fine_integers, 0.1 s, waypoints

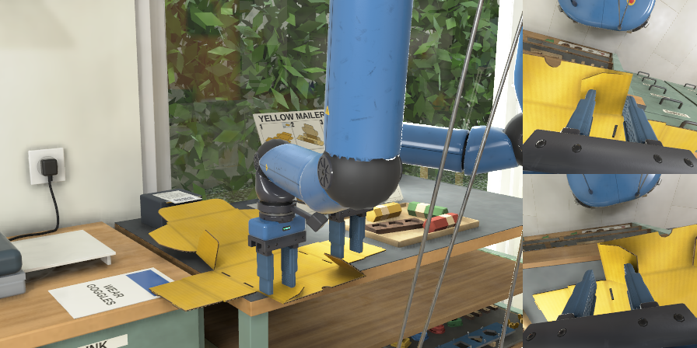R 382 -91 909, 0 0 -100, 2 100 0, 42. L 387 85 881, 1 -1 -100, 2 100 -1, 42. Base. Camera -389 766 1283, 75 -63 -19, -64 -77 -1
38156,-9075,90908,383,31376,-71,4224,38715,8487,88077,337,31332,-195,4158,0,0,0

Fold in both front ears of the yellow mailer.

38270,-8950,90730,372,31398,24,4229,38628,9777,90801,356,31434,87,4211,-4,0,4
